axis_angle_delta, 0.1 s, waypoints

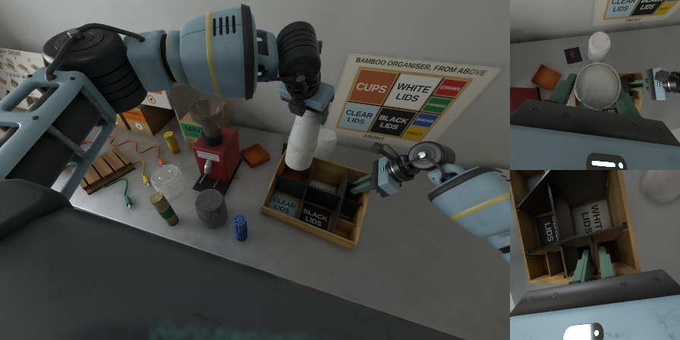R 567 -185 91, 6 49 -87, 99 -13 0, 16. L 593 14 310, 53 -22 -82, -38 -92 0, 68. Base. Head 17 49. Camera 123 23 593, 63 19 -75, 29 -96 0

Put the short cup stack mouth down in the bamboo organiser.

right position: 0.0 0.0 0.1; rotation: -0.96 -0.12 -0.24 0.1
left position: 0.1 0.0 -1.5; gripper: 6.5
base: 0.0 0.0 0.0
head: -0.1 -0.1
